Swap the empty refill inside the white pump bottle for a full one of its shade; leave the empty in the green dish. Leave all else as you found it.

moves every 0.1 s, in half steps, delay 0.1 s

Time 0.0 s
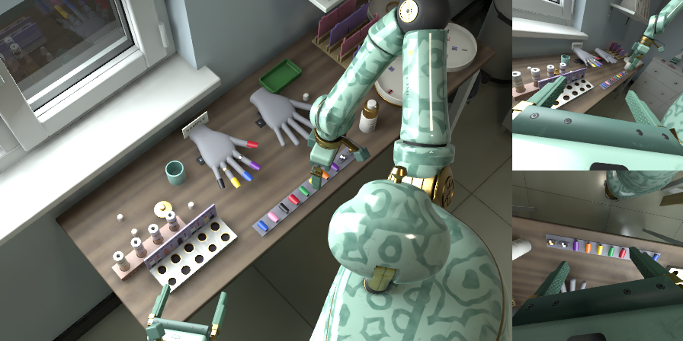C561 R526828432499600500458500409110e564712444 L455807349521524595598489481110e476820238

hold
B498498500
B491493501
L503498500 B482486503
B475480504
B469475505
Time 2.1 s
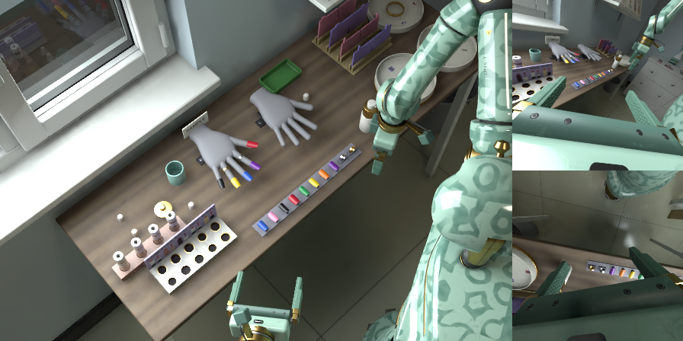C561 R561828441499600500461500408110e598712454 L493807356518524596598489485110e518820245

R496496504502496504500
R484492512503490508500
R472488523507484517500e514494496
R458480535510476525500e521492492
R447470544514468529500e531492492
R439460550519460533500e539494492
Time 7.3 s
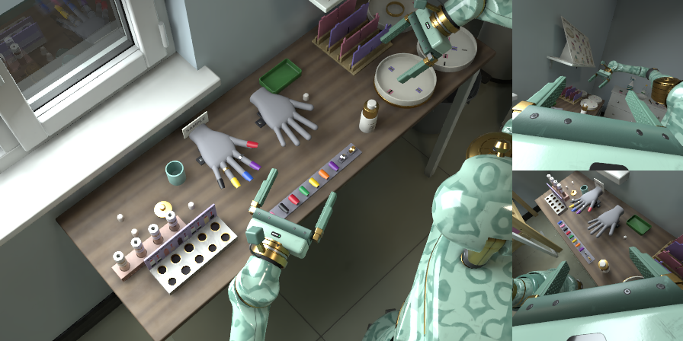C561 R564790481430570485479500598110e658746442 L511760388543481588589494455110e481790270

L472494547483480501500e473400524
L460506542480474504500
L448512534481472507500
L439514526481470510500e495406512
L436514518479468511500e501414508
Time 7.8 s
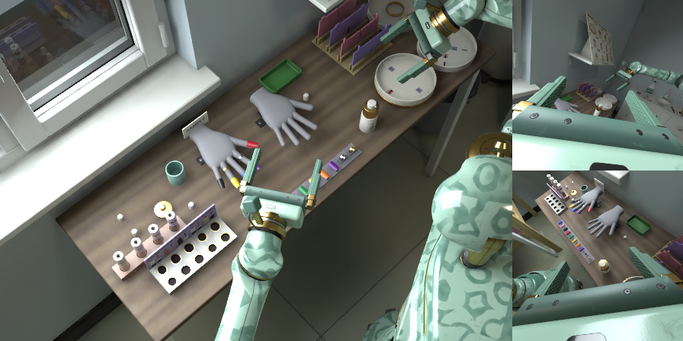C561 R564790481430570485479500598110e658745442 L502759400525495597596490474110e475764276

L433514510479468511500e504422504
L438512501482472511500e507432501
L445506496486476509500e508442499
L451504494488480508500e508454499
L464502495492484506500
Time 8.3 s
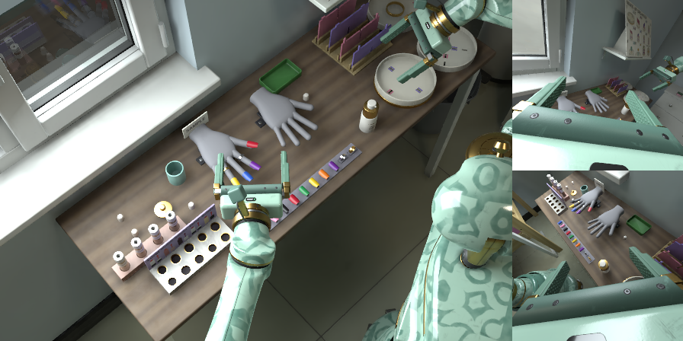C561 R564790481430570485479500598110e658746442 L485763403498512599600498502110e476745277

L480500496495490503500
L493500496
hold
hold
hold
hold
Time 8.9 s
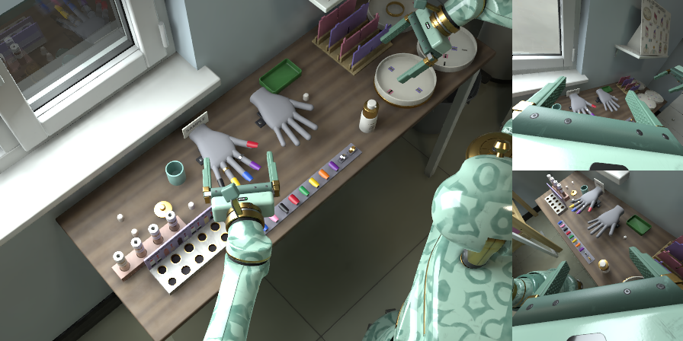C561 R564790481430570485479500598110e658746442 L479763402490517598599501510110e477740277

R501502499 L500502500
R500510500e496496499 L500512500e496510502
R500522500e491500498 L499524501e493520502
R499536501499500499500e488510495 L497538500e489532504
R497546500e487518497 L497548500e485542502
R499552499e487524497 L499552501e483548504
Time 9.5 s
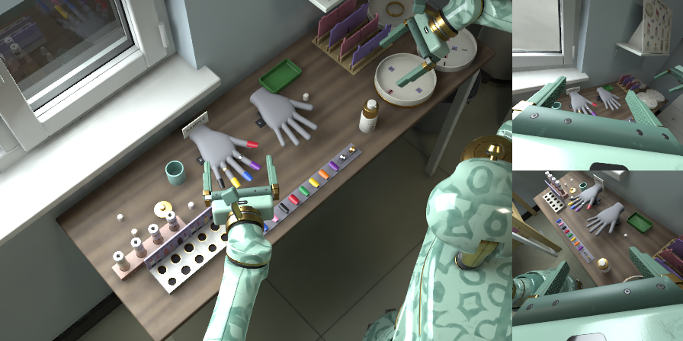C561 R564795481430570484479501598110e657746442 L479769402490517598599501510110e475745277

R501546499e490526494 L500544500500500500500e485544502
R500538500e490528494 L501538499e485538502
R500538500e490528494 L501538499e486538504
R500538500e490530494 L500540500e486538504
R501538499e490530494 L501538501e485540505
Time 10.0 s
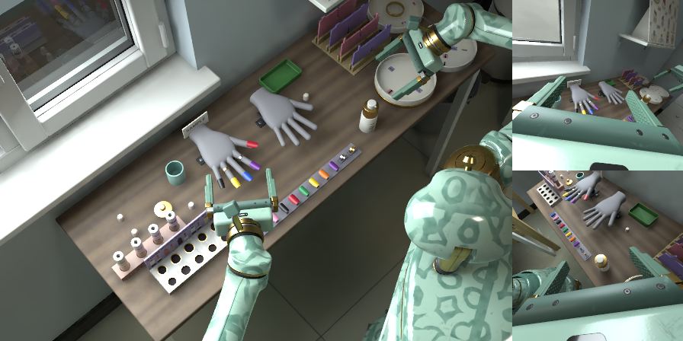C561 R564808481430570484479501598110e654753440 L478782402490517598599501510110e471757278

R501538499e490530494 L500536500e485538502
R501538499e490530494 L501536499e485538502
R501538499e490530494 L501538499e485538502
R501536499e490530494 L503536500e483538504
R501534499e490530491 L503534500e483538504
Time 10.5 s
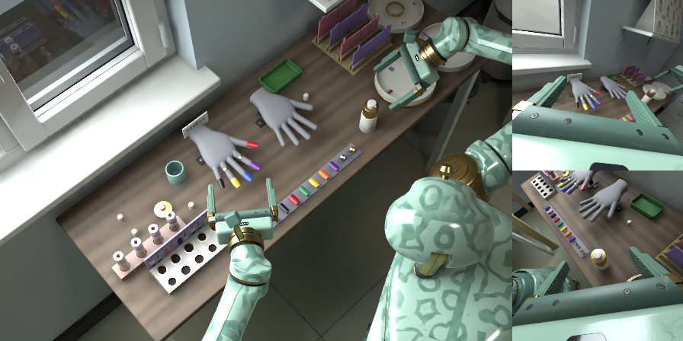C561 R564819481430570484479501598110e651762438 L479793402490517598599501510110e467768279

R501534499e488532489 L503532497e485538502
R501528499e488532487 L503526497e485532502
R503514500501500501500e494520489 L504512498
R504502498e500506494 L506500500501500501500
Re500498500
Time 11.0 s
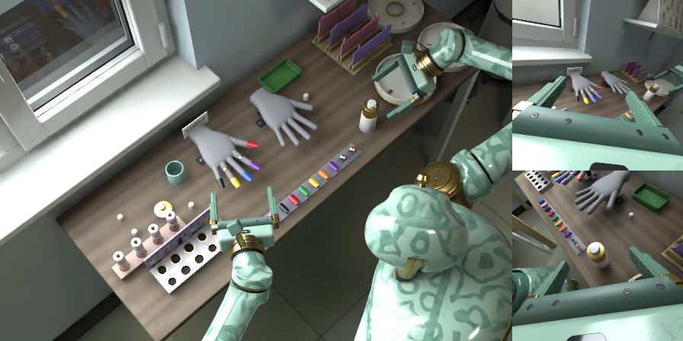C561 R564827481430570485479500598110e648769435 L479801402490517598599501510110e463776280

hold
R497502500
hold
R496506496499500501460
R481526491499502501460
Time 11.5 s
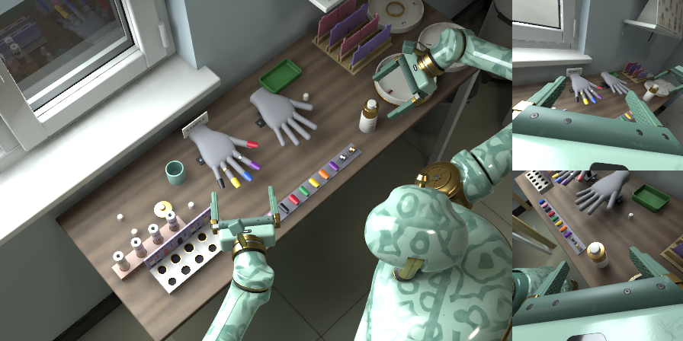C561 R564827481430570485479500598110e648769435 L480800402490517598599501510110e463776280

R467542486500502500460
R462546485500502500476
R464542487
R467536489
R476526494
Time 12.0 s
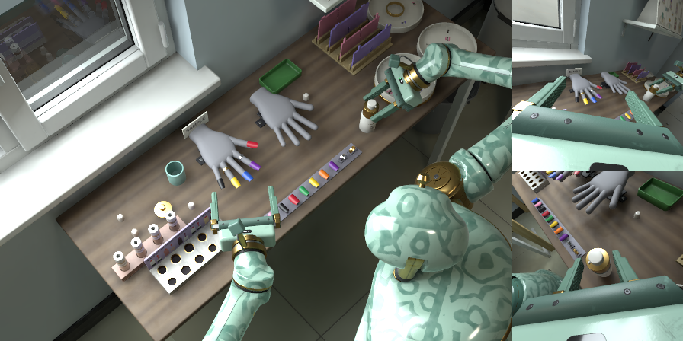C561 R556837478429569485480500598054e646772441 L479800402490517598599501510110e463776280

R487512497
hold
hold
R503498500500500500460
R500500500500500500460
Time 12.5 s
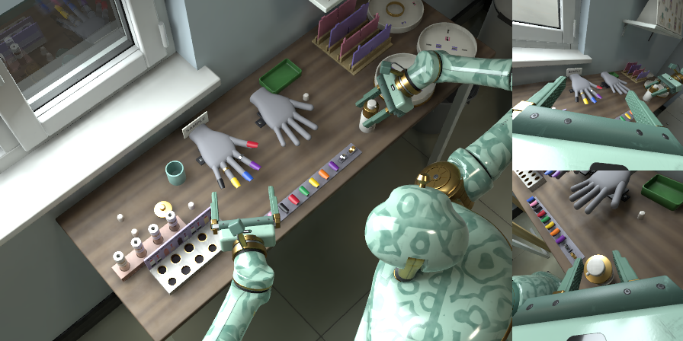C561 R552840477429569485480500598054e644773444 L480800402490517598599501510110e463776280

R500500500500500500460
R501500499500500500490
R501500499500500500490
R500500500500500500490
hold
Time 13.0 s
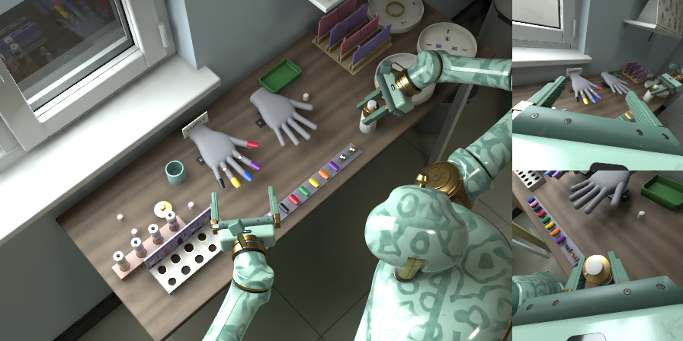C561 R552840477429569486480500598038e644773444 L479800402490517598599501510110e463776280

hold
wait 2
R513476498500498500500
R519452493500496500500
R493440472497494500500
R454442449497490500500
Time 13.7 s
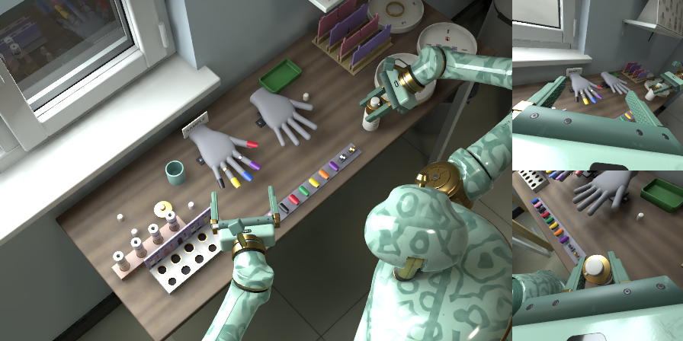C561 R555835476430569485479500598038e646771441 L479800402490517598599501510110e463776280

R431450439497488500500 L499500499
R424456438497488500500
R422460437496488502500
R421460435496488502500
R420460437496488502500
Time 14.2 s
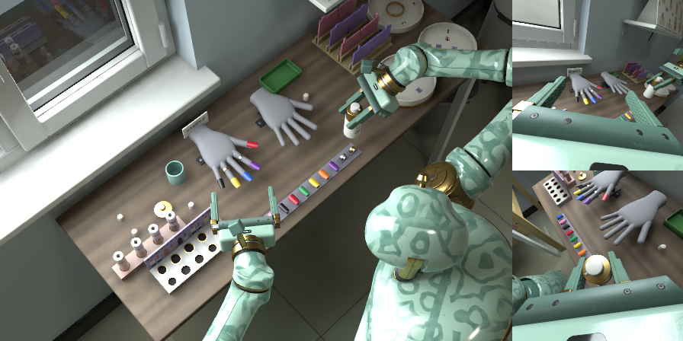C561 R537822460432569475469503595038e639766445 L479800402490517598599501510110e463776280

R418460436496488502500
R420460437497488503500
R420458437497488503500
R420458437496488502500
R420458437496488502500e413482535
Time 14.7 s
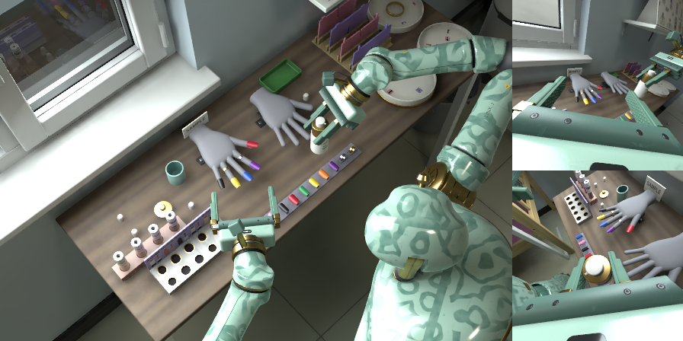C561 R515811443435568465458506591038e623763458 L479800402490517598599501510110e463776280

R418458438496488504500e409466518
R420458437496488504500e407458506
R420458437495488503500e405458499
R418458436495488503500
R420458437496488504500
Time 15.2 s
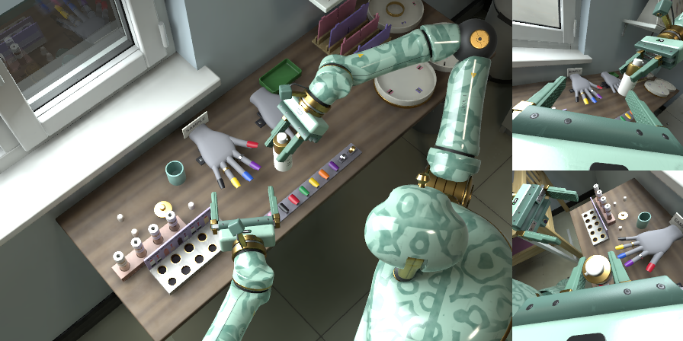C561 R493800425439566456448509585038e597754462 L479800402490517598599501510110e463776280

R424460441496490504500
R437466450496492504500
R455476466496494504500
R478486483
R493494496
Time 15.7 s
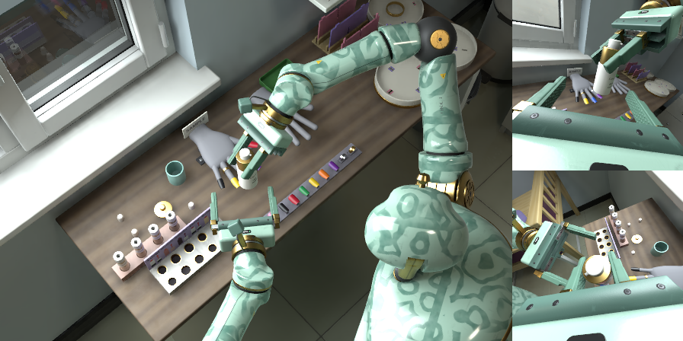C561 R475792410442563448440511579038e576747458 L479800402490517598599501510110e463776280

R500496500
hold
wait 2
R501496501
hold
hold
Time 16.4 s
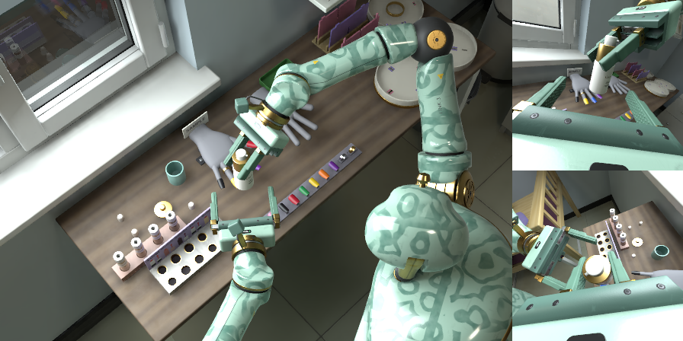C561 R474791410442562448440511579038e575747457 L479800402490517598599501510110e463776280

hold
L503500524500500500460
L504502549501502499460
L504504559501502499463
L501506557
L499506550
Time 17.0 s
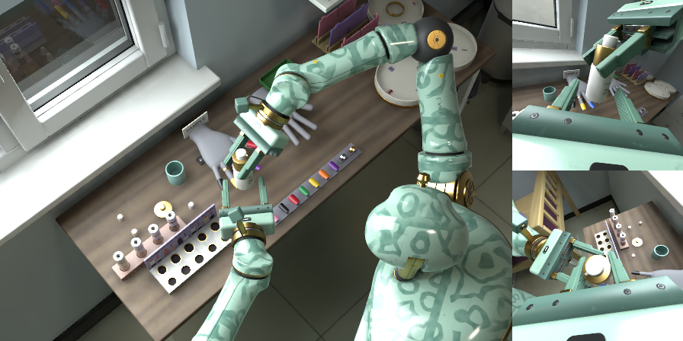C561 R474791410442562448440511579038e575747457 L480801410491516598600500509066e462777289

R503498500 L498504541
L499502523
hold
L501498499
L501498499500500500460
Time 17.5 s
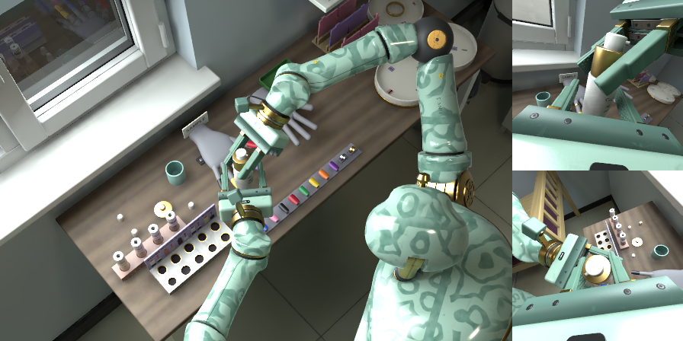C561 R474791410442562448440511579038e575747458 L479802419491516598600500509066e463779297

L503498500500500500460
L501498499500500500460
L500498500500500500490
L500498500500500500490
L500498500500498500490
hold
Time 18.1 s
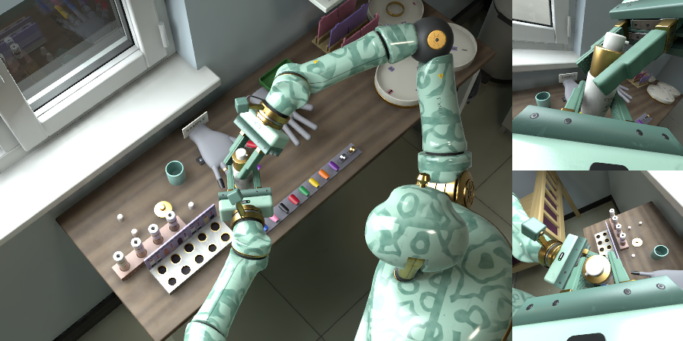C561 R474791410442562448440510579038e575747458 L479802419491516598600500509041e463779297

hold
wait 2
R501498499500500500514
L501498499500500500500
hold
hold
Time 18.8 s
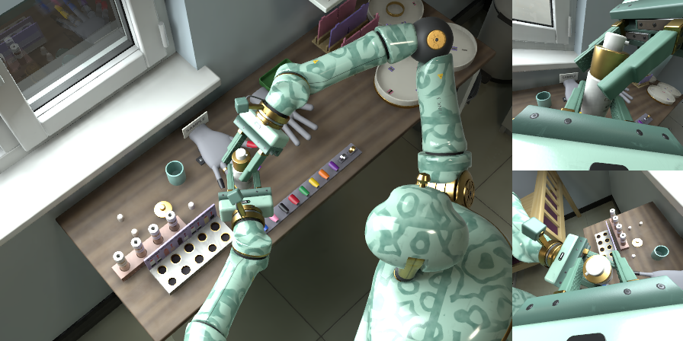C561 R474791410442562447440510579052e575747458 L479802419490516598600500510041e463779298

R504508498502500494500 L500508494498498506500
R508520497510498485500 L495524488492492515500
R511530494517498478500e476480476 L492536479488486519500
R514536491520498475500e470484476 L491542476486482522500
R515540492521496473500e466486478 L490544475486482525500
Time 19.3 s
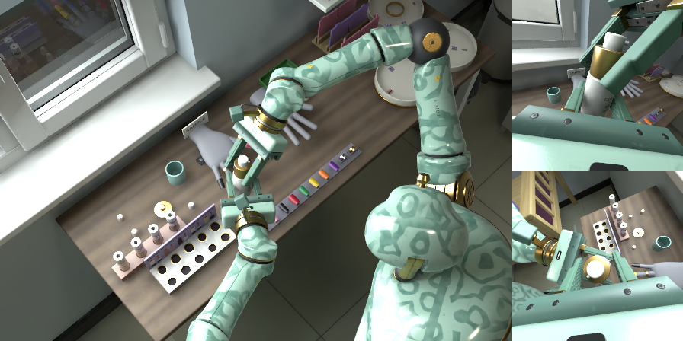C561 R475796409451573453440511579052e572745455 L478808416481521596598512517041e463777298

R517540496521496473500e463488478 L490544475487482526500
R517538496520496475500e465492479 L491538476489484525500
R515534495517496478500e465502488 L492534479489486522500
R511522496507510480500e475514504 L494522486492490515500
R505510497494536479500e487520515 L500508494496496507500
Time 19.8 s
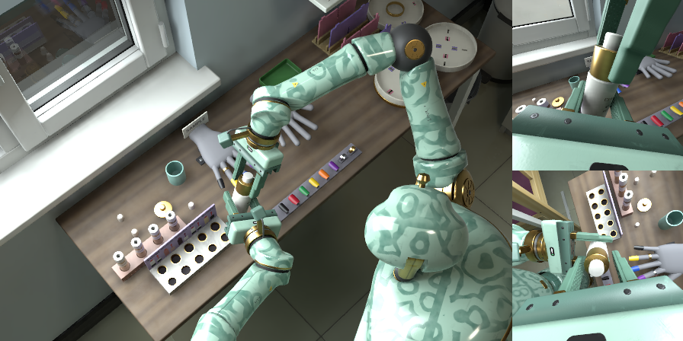C561 R479807408471589465441512580052e563743449 L475819410462525589589535528041e464776302

R503500497485558478500e491526522
R501498499479576473500e493532526 L501498499
R501498499474586469500e494532524
R500498500474590469500e496526520
R501498499477588469500e499512510
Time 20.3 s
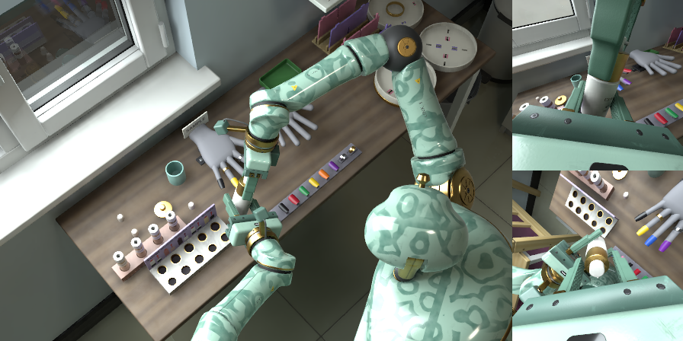C561 R479807408473590466505537593052e560750455 L475820410461525589588537528041e464776303

R503498497475588467500e499502501
R501500499474588469500e500500500
R500500500474590469500
R503498500475590467500e500500500
R501496499475588467500
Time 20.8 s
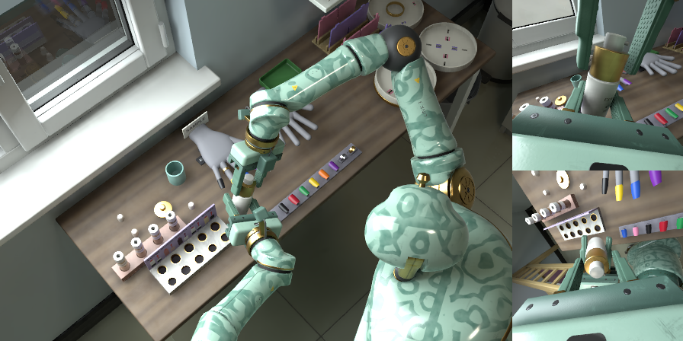C561 R479807408473590466580541544052e560751456 L475820410461525589588537528041e464776303

R500498500475588467500e500500500
R501498499475590467500e499506504
R503498500476590470500
R503500500474590469500e501500501
R501498499476582470500e497502500
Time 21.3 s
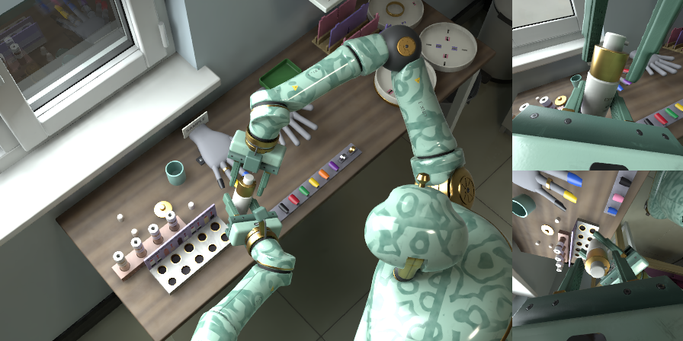C561 R480807408472590467591513460052e560751456 L475820410461525589588537528041e464776303

R500500500480568474500
R501500499488546484500
R501496499495522493500
hold
hold
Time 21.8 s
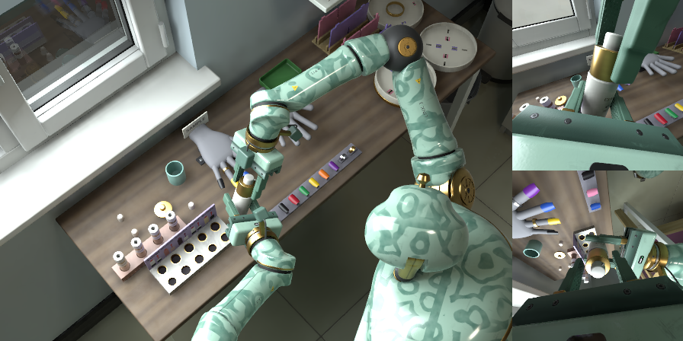C561 R479807408473590467565492424052e560750455 L475820410461525589588537528041e464776303

hold
R497496497
R494492495501500501460
R496494496501500501460
R499496499500500500460
R500498500500500500490
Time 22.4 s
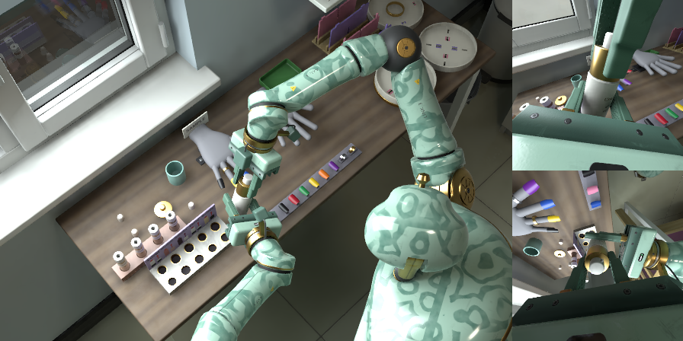C561 R478806407472590467565492424038e559749454 L474820410461525589588537528041e464776303

R500498500501496501490
R501498499508474509490e499512510 L504498498499508499500
R503498500515446519500 L507500501497518495500
R500498500523422528500 L507502501494524492500
R500498500527406532500 L508500499492528491500
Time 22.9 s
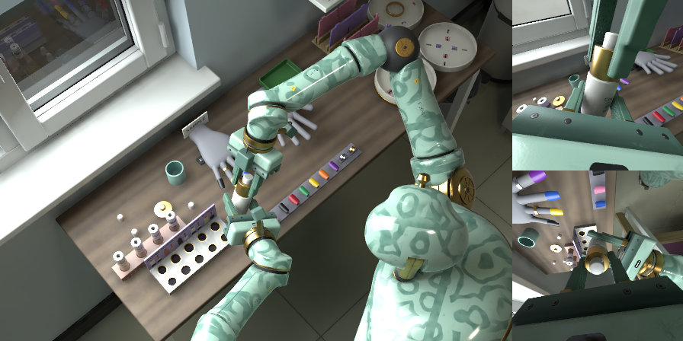C561 R478806407473590467579501438038e559751455 L475820410466527590591535523041e464775301

R501498499529400534500e495518512 L511500499492530491500
R500498500529402534500 L513500498492528491500
R500498500529400534500 L513500498491530492500
R500496500529402534500 L513500498493530493500
R500496500529400534500e495516509 L514500496493530493500
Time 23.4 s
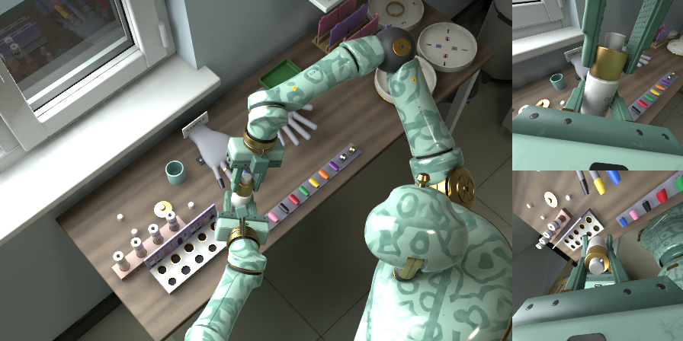C561 R479806407473590467589537527038e558755458 L476821410494536593596526496041e465772295

R499498499529400534500 L514502496490530494500
R497498500528400535500 L513502498490532494500
R499496501529400536500 L515500498493532493500
R499496499528402535500e496514507 L515500498493530493500
R499496499528400535500 L515502498491530492500
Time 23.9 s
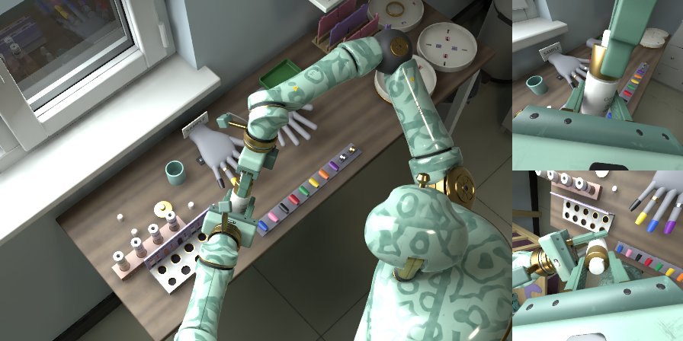C561 R479806407473590467515538592038e557757460 L478821410522542588594516469042e465770294

R497496500528400535500 L514502499491530492500
R499496499528402535500e495514506 L513500498491530492500
R497496497526402537500 L514500496491528492500
R499498499526400537500 L511500496490528491500
R499496499526400537500 L511500496491528489500
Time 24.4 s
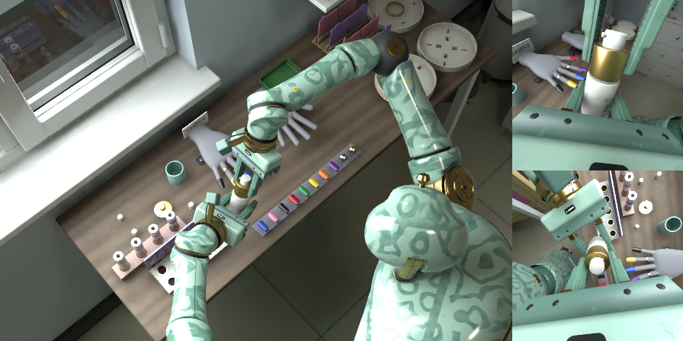C561 R479806407473591468426502568038e556760461 L480821408548546575582505444042e465771300

R500498497528402535500e498512506 L511500496491528489500
R500498497526402537500 L511500496489528488500
R499498499526402537500 L508500497489526488500
R500496497526400537500 L508498497488526487500
R500496497526402537500e500510506 L508498497488526487500
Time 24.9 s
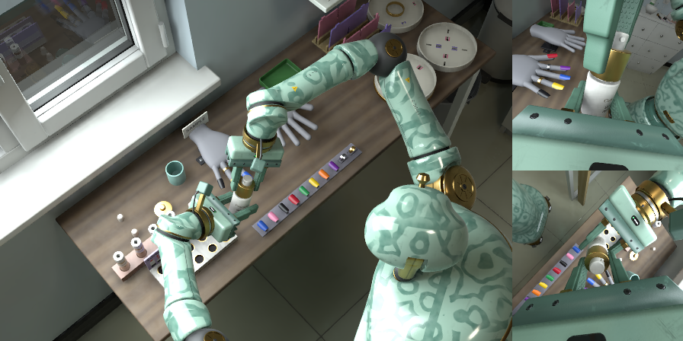C561 R479806408474591468409466478038e555762461 L482821407570546554564494423042e467776311

R501498499522416533500 L507498498489522488500
R501498499517434526512 L506498500492518491500
R501498496511462515500 L503498500495510493500
L503498500
hold
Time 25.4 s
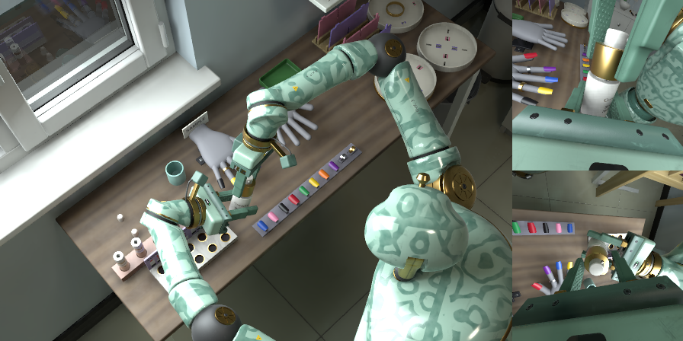C561 R478806408473591468455458421050e555763462 L483821406582543537547484413041e470782322

R503498500499504499500 L501498501500498500500
R503498500492526491500 L500498503503492503500
R501498499485554481500e501502501 L499498501506484505500e489476467
R501498499477578474500 L497498503506478508500
R503498500474592469500 L496500504508474509500
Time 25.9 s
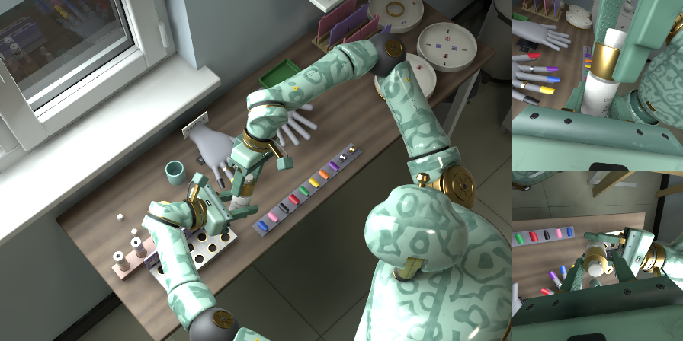C561 R478806407473591467437458434050e555763462 L483821407579544542553486416041e469780319

R503498500471598466500e501496499 L496498504509472511500
R500498497471598466500 L495496503509472511500
R501500499471600466500 L496498504509472511500
R503500500472600465500e504494498 L496498504509472511500
R503498500472600465500 L495498503509470511500
